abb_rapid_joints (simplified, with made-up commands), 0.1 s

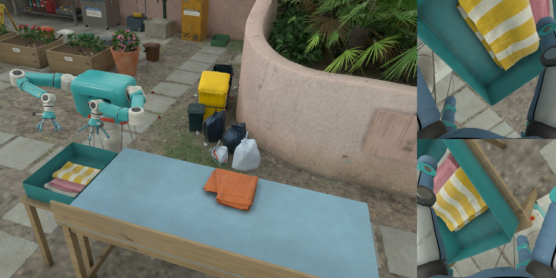R joints 85 80 -85 146 55 -64 -85, 419 -224 920, 49 17 -86, -87 3 -49, 126, tips 0 -72 124, 97 0 108, 0 73 123, -96 0 109. L joints 84 48 -68 133 75 -90 -66, 398 109 936, 28 -9 -96, 94 23 25, 126, tips 0 72 123, 96 0 108, 0 -73 123, -96 0 108. Torso joints 393. Base. Camera 1913 1269 2095, -82 -21 -54, -28 96 5
T_ROB_R: MoveAbsJ [85.0,79.9,-85.3,146.2,55.2,-64.0,-85.0], v10, fine, tool0;
T_ROB_R: g_MoveTo 126.1;
T_ROB_R: Set_thumb [0.0,-72.4,123.5];
T_ROB_R: Set_index [96.5,0.0,108.3];
T_ROB_R: Set_middle [0.0,72.5,123.1];
T_ROB_R: Set_ring [-96.3,0.0,108.5];
T_ROB_L: MoveAbsJ [84.1,48.3,-67.5,132.8,74.9,-90.0,-66.0], v10, fine, tool0;
T_ROB_L: g_MoveTo 126.1;
T_ROB_L: Set_thumb [0.0,72.4,122.8];
T_ROB_L: Set_index [96.2,0.0,108.2];
T_ROB_L: Set_middle [0.0,-72.8,123.1];
T_ROB_L: Set_ring [-96.3,0.0,107.9];
Set_torso [393.2];
Set_base [0.0,0.0,0.0];

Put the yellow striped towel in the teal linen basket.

Stop;
